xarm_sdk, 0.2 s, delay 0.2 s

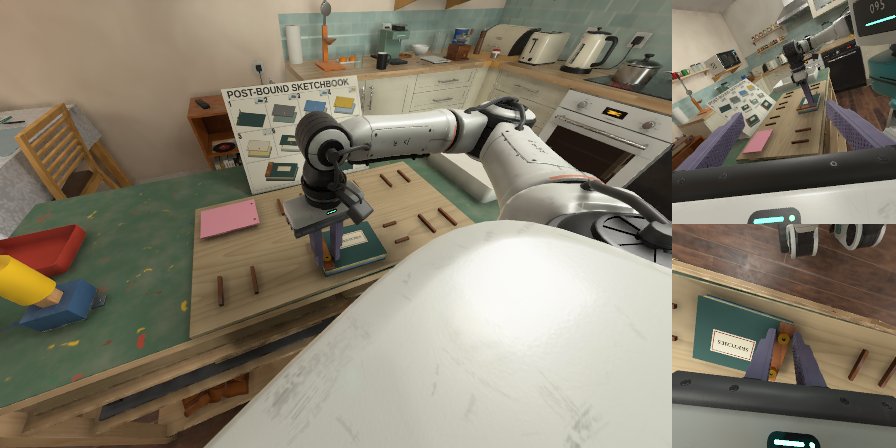R 343 -242 60, 0 0 -100, 27 96 0, 27. L 439 196 251, -4 -100 -7, -96 6 -27, 128. Base. Head -45 46. Camera 127 -57 456, 49 -49 -72, -70 -71 0
right.set_servo_cartesian([343.1, -242.5, 59.6, 179.8, 0.1, 164.2])
right.set_gripper_position(178)
left.set_servo_cartesian([439.2, 195.5, 251.2, -104.2, -73.7, -168.8])
left.set_gripper_position(850)
base.move(0.0, 0.0, 0.0)
head.move(-44.6, 46.1)

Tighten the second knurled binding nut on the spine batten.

right.set_servo_cartesian([343.2, -242.6, 59.6, 179.8, 0.1, 215.4])
left.set_servo_cartesian([438.6, 189.2, 248.0, -105.0, -73.8, -168.4])
head.move(-44.5, 46.1)
